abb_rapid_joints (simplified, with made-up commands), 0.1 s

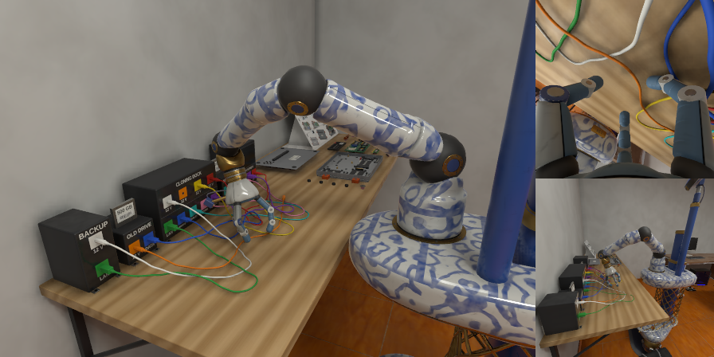R joints -38 58 -50 90 49 80 55, 477 102 30, -36 15 -92, 10 -98 -20, 69, tips 0 -42 145, 37 22 145, -37 21 145. Torso joints 495. Base. Camera 42 841 494, 43 -83 -34, -89 -45 -4
MoveAbsJ [-38.2,57.7,-49.8,90.3,48.7,80.4,55.0], v10, fine, tool0;
g_MoveTo 69.4;
Set_thumb [0.0,-42.4,145.2];
Set_index [36.9,21.6,145.4];
Set_middle [-37.3,21.4,145.4];
Set_torso [495.2];
Set_base [0.0,0.0,0.0];

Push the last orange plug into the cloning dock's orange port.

MoveAbsJ [-38.1,57.9,-49.7,90.3,48.8,80.2,54.9], v10, fine, tool0;
Set_thumb [0.0,-41.9,145.2];
Set_index [36.6,21.7,145.5];
Set_middle [-36.9,21.1,145.5];
